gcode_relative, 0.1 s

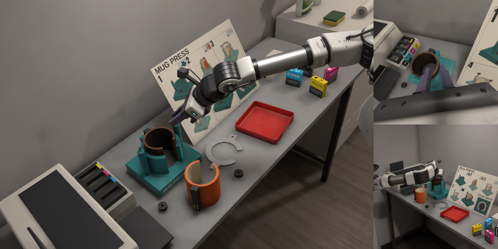R 771 274 186, 41 60 -69, 83 -55 1, 24. Base. Camera 43 439 816, 72 -20 -66, -36 -93 -12

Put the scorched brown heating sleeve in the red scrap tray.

G91 G1 X7.1 Y8.1 Z-2.3 A0.0 B0.0 C0.7 S23.7
